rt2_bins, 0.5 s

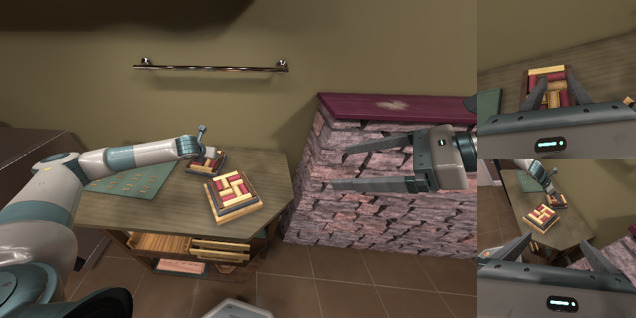R 475 -167 1097, 35 68 -65, 92 -39 8, 128. L 697 294 860, 71 1 -71, 1 -100 0, 58. Base. Camera 137 20 1367, 73 18 -66, 24 -97 0

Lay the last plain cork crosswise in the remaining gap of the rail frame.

0 128 128 128 128 128 128 0 117 154 150 128 128 130 140 128 128 128
